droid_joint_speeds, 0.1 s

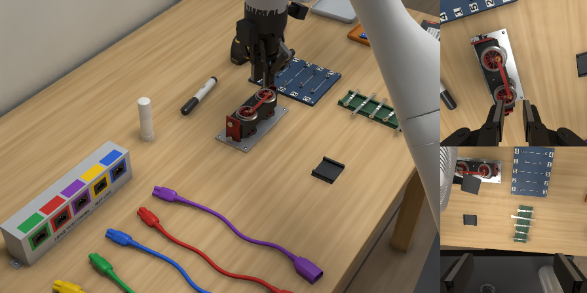R joints 5 17 -30 72 8 94 147, 435 -148 1143, 0 0 -100, 0 -100 0, 85. L joints 28 43 -14 61 10 77 69, 542 -5 951, 0 1 -100, -94 35 1, 21. Camera 152 824 1584, 37 -64 -67, -87 -50 0

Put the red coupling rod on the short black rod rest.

[0.00, 0.00, 0.00, 0.00, 0.00, 0.00, 0.00, 0.00, 0.09, 0.15, 0.15, 0.00, -0.13, -0.23, -0.67, 0.75]
